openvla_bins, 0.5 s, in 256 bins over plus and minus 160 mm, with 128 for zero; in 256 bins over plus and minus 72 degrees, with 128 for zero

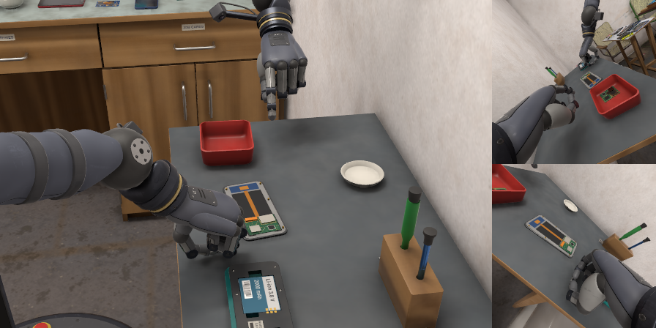R -43 128 898, 3 82 56, 96 -18 21, 0, tips 18 35 106, 19 55 108, 7 45 63, -10 43 56, -22 42 51. L 51 -98 1135, 4 97 24, -10 -23 97, 0, tips 32 -78 94, 29 -110 121, 5 -41 64, -10 -38 59, -22 -37 55. Base. Camera 1489, -1 -83 -56

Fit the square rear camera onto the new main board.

130 122 126 128 128 128 2 128 128 128 128 128 128 128 128 128 128 128 128 128 128 128 128 128 128 128 128 128 0 128 128 128 128 128 128 128 128 128 128 128 128 128 128 128 128 128 128
